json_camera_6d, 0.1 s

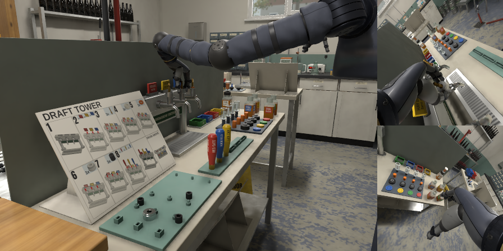R 632 -378 1422, 0 97 26, -65 -19 73, 96, tips 15 -12 123, 21 106 124, 4 106 125, -13 107 122, -28 104 102. L -27 -155 1219, 1 97 26, -58 22 -78, 29, tips 18 -22 124, 23 -65 125, 6 -66 125, -10 -41 58, -22 -41 53. Base. Camera 1233, 0 -97 -26
{"right": {"position": [0.632, -0.378, 1.422], "rotation": [-0.757, 0.172, -0.630, -0.653, -0.194, 0.732], "gripper": 0.096, "thumb": [0.015, -0.012, 0.123], "index": [0.021, 0.106, 0.124], "middle": [0.004, 0.106, 0.125], "ring": [-0.013, 0.107, 0.122], "little": [-0.028, 0.104, 0.102]}, "left": {"position": [-0.027, -0.155, 1.219], "rotation": [0.814, 0.144, -0.563, -0.581, 0.217, -0.784], "gripper": 0.029, "thumb": [0.018, -0.022, 0.124], "index": [0.023, -0.065, 0.125], "middle": [0.006, -0.066, 0.125], "ring": [-0.010, -0.041, 0.058], "little": [-0.022, -0.041, 0.053]}, "base": [0.000, 0.000, 0.000]}

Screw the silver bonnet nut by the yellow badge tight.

{"right": {"position": [0.632, -0.378, 1.422], "rotation": [-0.757, 0.172, -0.630, -0.653, -0.194, 0.732], "gripper": 0.096, "thumb": [0.015, -0.012, 0.123], "index": [0.021, 0.106, 0.124], "middle": [0.004, 0.106, 0.125], "ring": [-0.013, 0.107, 0.122], "little": [-0.028, 0.104, 0.102]}, "left": {"position": [-0.027, -0.155, 1.219], "rotation": [0.974, 0.051, -0.220, -0.226, 0.258, -0.939], "gripper": 0.035, "thumb": [0.017, -0.020, 0.123], "index": [0.023, -0.070, 0.125], "middle": [0.006, -0.071, 0.125], "ring": [-0.009, -0.041, 0.058], "little": [-0.022, -0.041, 0.053]}, "base": [0.000, 0.000, 0.000]}
